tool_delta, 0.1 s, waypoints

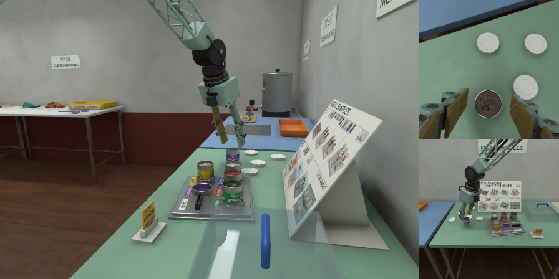R 82 251 1043, 24 93 27, 74 0 -68, 74. Base. Camera 1205, 0 23 97, 100 2 0

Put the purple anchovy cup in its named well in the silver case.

R496500510499501501500 B500500500
